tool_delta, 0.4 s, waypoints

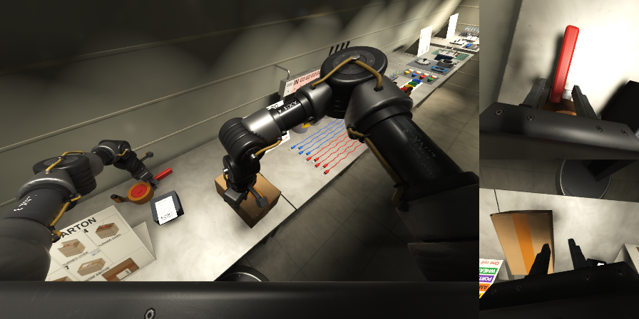R 3 519 244, 0 100 0, -58 0 -81, 36. L -473 741 481, 14 98 15, 71 0 -70, 52. Base. Head 0 50. Camera 786, 0 77 64, 100 0 0

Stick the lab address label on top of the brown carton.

R500501500500500500500 L518523437504509486474 B500500500 E499500
